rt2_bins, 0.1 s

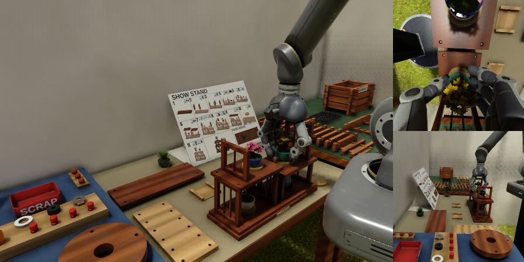R 361 -151 159, 0 0 -100, 97 -22 0, 44, tips 0 -34 176, 30 28 178, 0 33 179, -30 29 178. Base. Camera 61 625 524, 60 -72 -35, -78 -63 -3

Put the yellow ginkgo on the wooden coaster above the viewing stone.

0 128 128 127 128 128 128 206 128 128 128 128 128 128 128 128 128 128 128 128 128 128 128
